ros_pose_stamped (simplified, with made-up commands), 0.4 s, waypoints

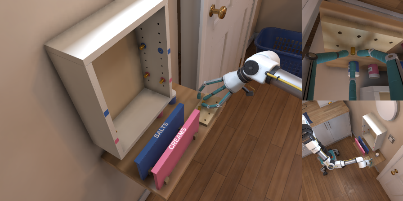R 633 -536 41, 61 21 -76, 7 94 32, 24, tips 0 -18 199, 16 10 199, -16 9 200. Base. Camera 326 82 759, 49 -49 -72, -77 -62 -10
pose: {position: {x: 0.6332, y: -0.5357, z: 0.0414}, orientation: {x: 0.086, y: 0.935, z: 0.142, w: 0.313}}
gripper: {position: 0.0237}
thumb: {thumb_x: 0.0000, thumb_y: -0.0180, thumb_z: 0.1991}
index: {index_x: 0.0156, index_y: 0.0095, index_z: 0.1992}
middle: {middle_x: -0.0159, middle_y: 0.0094, middle_z: 0.1996}
base: {forward: 0.0000, left: 0.0000, turn_left: 0.000}

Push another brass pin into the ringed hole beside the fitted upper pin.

pose: {position: {x: 0.6330, y: -0.5355, z: 0.0350}, orientation: {x: 0.086, y: 0.935, z: 0.142, w: 0.312}}
index: {index_x: 0.0148, index_y: 0.0099, index_z: 0.1991}
middle: {middle_x: -0.0156, middle_y: 0.0096, middle_z: 0.1996}
base: {forward: 0.0001, left: -0.0001, turn_left: 0.000}
